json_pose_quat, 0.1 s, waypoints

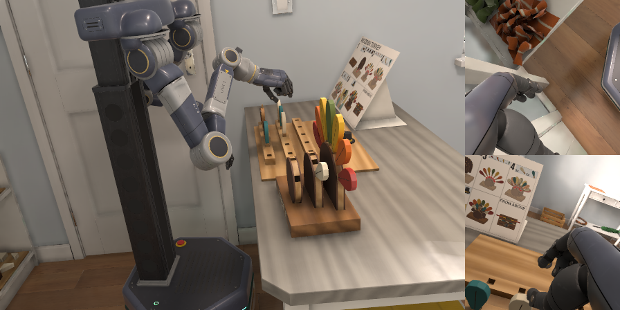R 418 48 935, 26 37 -89, 96 2 29, 19, tips 15 23 124, 15 70 126, 6 43 74, -10 40 66, -21 39 60. L 92 360 562, -42 0 -91, -91 0 42, 96, tips 15 12 123, 21 -106 124, 4 -106 125, -13 -107 122, -28 -104 102. Base. Camera 470 -1275 1310, -17 90 -40, 99 13 -11
{"right": {"position": [0.418, 0.048, 0.935], "rotation": [0.031, -0.660, -0.714, -0.231], "gripper": 0.019, "thumb": [0.015, 0.023, 0.124], "index": [0.015, 0.070, 0.126], "middle": [0.006, 0.043, 0.074], "ring": [-0.010, 0.040, 0.066], "little": [-0.021, 0.039, 0.060]}, "left": {"position": [0.092, 0.360, 0.562], "rotation": [0.152, 0.691, -0.690, -0.153], "gripper": 0.096, "thumb": [0.015, 0.012, 0.123], "index": [0.021, -0.106, 0.124], "middle": [0.004, -0.106, 0.125], "ring": [-0.013, -0.107, 0.122], "little": [-0.028, -0.104, 0.102]}, "base": [0.000, 0.000, 0.000]}

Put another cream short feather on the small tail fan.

{"right": {"position": [0.404, 0.148, 0.918], "rotation": [0.030, -0.658, -0.716, -0.231], "index": [0.015, 0.070, 0.125]}, "left": {"position": [0.092, 0.359, 0.563], "rotation": [0.151, 0.691, -0.690, -0.151]}, "base": [0.000, 0.001, 0.000]}
